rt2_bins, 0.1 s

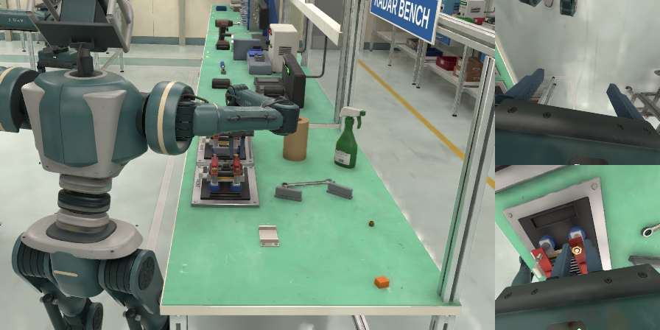R 497 -270 945, 0 0 -100, 21 -98 0, 23. L 328 256 1162, 0 0 -100, 0 100 0, 110. Base. Camera -1142 -662 1619, 90 19 -39, 22 -97 3

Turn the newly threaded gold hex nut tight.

0 128 127 128 130 128 173 201 128 128 128 128 128 128 0 128 128 128
